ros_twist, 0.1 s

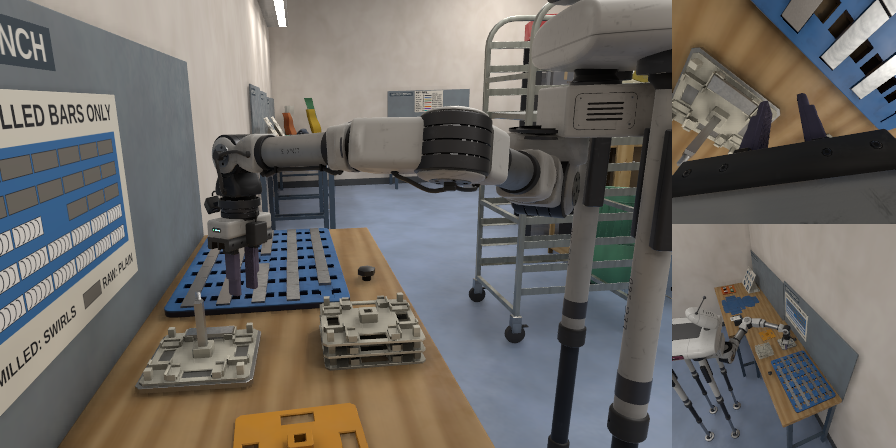R 761 178 76, 1 6 -100, -36 -93 -6, 32. Base. Camera 462 926 377, 17 -95 -24, -99 -17 -3

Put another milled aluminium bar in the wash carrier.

twist: {linear: {x: -0.041, y: -0.095, z: -0.008}, angular: {x: 0.00, y: 0.01, z: -0.68}}
gripper: {position: 0.032}
cmd_vel: {linear: {x: 0.000, y: 0.000}, angular: {z: 0.00}}
